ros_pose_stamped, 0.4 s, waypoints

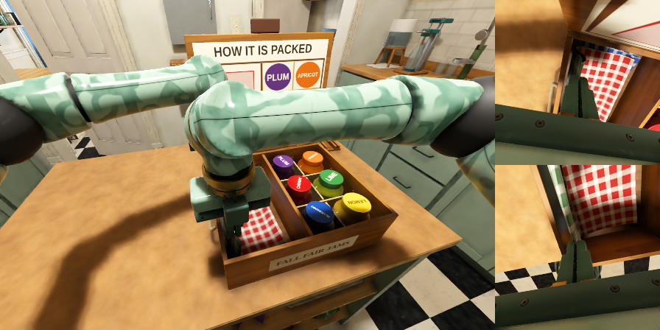R 396 25 134, 1 0 -100, 27 -96 0, 2. L 579 79 133, 1 1 -100, 28 -96 0, 2. Base. Head 0 38. Camera 200 0 437, 79 0 -62, 0 -100 0
right_pose: {position: {x: 0.3964, y: 0.0251, z: 0.1344}, orientation: {x: 0.991, y: 0.137, z: 0.004, w: 0.001}}
right_gripper: {position: 0.0018}
left_pose: {position: {x: 0.5795, y: 0.0787, z: 0.1326}, orientation: {x: -0.990, y: -0.140, z: -0.005, w: 0.002}}
left_gripper: {position: 0.0018}
base: {forward: 0.0000, left: 0.0000, turn_left: 0.000}
head: {pan: 0.001, tilt: 0.665}

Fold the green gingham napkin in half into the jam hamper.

right_pose: {position: {x: 0.3977, y: 0.0217, z: 0.1356}, orientation: {x: 0.991, y: 0.137, z: 0.005, w: 0.001}}
right_gripper: {position: 0.0000}
left_pose: {position: {x: 0.5802, y: 0.0752, z: 0.1335}, orientation: {x: -0.990, y: -0.140, z: -0.005, w: 0.002}}
left_gripper: {position: 0.0000}
base: {forward: 0.0000, left: 0.0002, turn_left: 0.000}
head: {pan: 0.004, tilt: 0.664}
